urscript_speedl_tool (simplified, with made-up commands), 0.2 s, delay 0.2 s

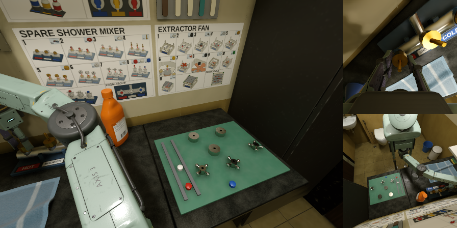R -543 399 388, 0 100 0, 94 0 -34, 36. Base. Head -13 34. Camera 489, 0 56 83, 100 0 0

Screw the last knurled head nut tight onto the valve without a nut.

speedl(in_tool([0.000, 0.000, 0.000, 0.02, -0.03, 1.99]), a=5)
rq_move(201)
set_base([0.000, 0.000, 0.00])
set_head([0.00, 0.00])
